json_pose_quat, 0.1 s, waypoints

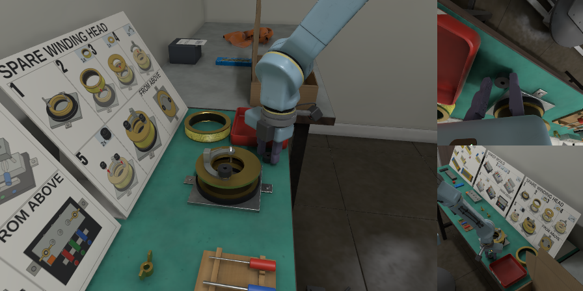R 336 -393 802, 0 1 -100, -71 70 1, 31. Camera 370 122 1171, 13 -82 -56, -99 -16 -1
{"arm": {"position": [0.336, -0.393, 0.802], "rotation": [0.001, -0.386, 0.922, 0.005], "gripper": 0.031}}

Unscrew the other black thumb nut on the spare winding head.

{"arm": {"position": [0.336, -0.392, 0.804], "rotation": [0.001, -0.387, 0.922, 0.005], "gripper": 0.030}}
